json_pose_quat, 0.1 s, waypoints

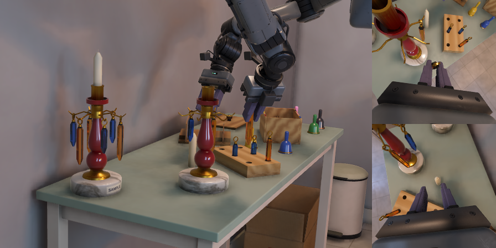R 492 -130 176, 15 54 -83, 97 -26 0, 36. L 313 77 212, 35 -45 -82, -79 -61 1, 15. Base. Camera 21 1584 518, 29 -93 -22, -95 -31 4
{"right": {"position": [0.492, -0.130, 0.176], "rotation": [0.179, -0.757, -0.583, -0.234], "gripper": 0.036}, "left": {"position": [0.313, 0.077, 0.212], "rotation": [0.134, 0.857, -0.420, 0.268], "gripper": 0.015}, "base": [0.000, 0.000, 0.000]}

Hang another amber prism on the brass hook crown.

{"right": {"position": [0.493, -0.130, 0.175]}, "left": {"position": [0.321, 0.117, 0.196], "rotation": [0.135, 0.853, -0.427, 0.268], "gripper": 0.011}}
